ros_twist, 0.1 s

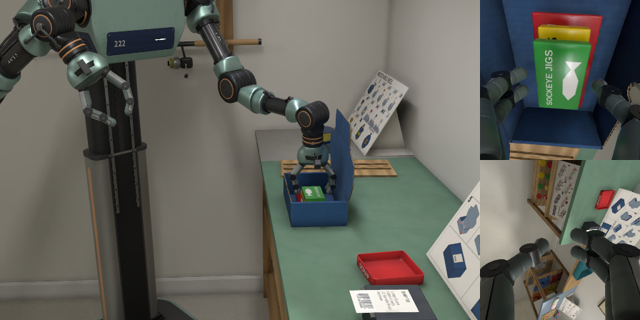R 521 -302 387, 46 33 -82, 30 81 50, 25, tips 0 -22 146, 12 20 146, -12 20 146. L 553 293 63, -8 12 -99, -64 -77 -4, 76, tips 0 47 146, 12 -46 147, -12 -46 147. Base. Camera 1588 -853 664, -73 61 -31, 65 76 -2

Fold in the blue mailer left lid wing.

right_twist: {linear: {x: 0.000, y: 0.000, z: 0.000}, angular: {x: 0.00, y: 0.00, z: 0.00}}
right_gripper: {position: 0.025}
right_thumb: {thumb_x: 0.000, thumb_y: 0.000, thumb_z: 0.000}
right_index: {index_x: 0.000, index_y: 0.000, index_z: 0.000}
right_middle: {middle_x: 0.000, middle_y: 0.000, middle_z: 0.000}
left_twist: {linear: {x: -0.011, y: -0.001, z: 0.150}, angular: {x: 0.04, y: -0.17, z: -0.53}}
left_gripper: {position: 0.052}
left_thumb: {thumb_x: 0.000, thumb_y: -0.018, thumb_z: 0.000}
left_index: {index_x: 0.000, index_y: 0.026, index_z: 0.000}
left_middle: {middle_x: 0.000, middle_y: 0.026, middle_z: 0.000}
cmd_vel: {linear: {x: 0.000, y: 0.000}, angular: {z: 0.00}}
